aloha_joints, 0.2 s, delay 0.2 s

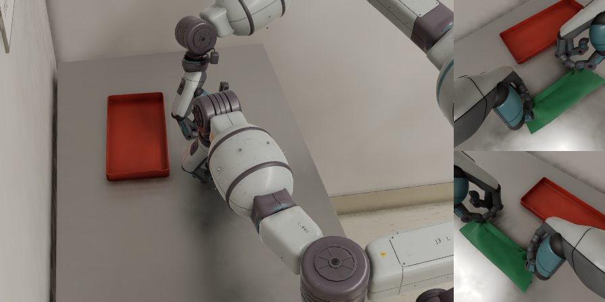R joints -16 119 38 94 121 -64 10, 692 -409 24, -53 14 -84, 84 24 -49, 0, tips 24 51 132, 29 67 135, 9 56 78. L joints 117 9 -77 87 80 -86 70, 688 -237 24, -53 -15 -84, -84 21 49, 0, tips 24 -49 133, 28 -67 135, 9 -55 79. Torso joints 310. Base. Camera 873 1093 1135, -11 -78 -61, -99 15 -1
[2.042, 0.160, -1.342, 1.511, 1.400, -1.501, 1.225, 0.00, 0.024, -0.049, 0.133, 0.028, -0.067, 0.135, 0.009, -0.055, 0.079, -0.271, 2.085, 0.662, 1.638, 2.116, -1.114, 0.182, 0.00, 0.024, 0.051, 0.132, 0.029, 0.067, 0.135, 0.009, 0.056, 0.078, 0.310, 0.000, 0.000, 0.000]

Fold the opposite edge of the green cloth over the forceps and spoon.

[2.042, 0.159, -1.342, 1.507, 1.398, -1.499, 1.221, 0.00, 0.026, -0.058, 0.128, 0.029, -0.058, 0.130, 0.009, -0.055, 0.079, -0.273, 2.085, 0.662, 1.636, 2.116, -1.113, 0.179, 0.00, 0.026, 0.060, 0.128, 0.030, 0.057, 0.130, 0.009, 0.056, 0.078, 0.310, 0.000, 0.000, 0.000]
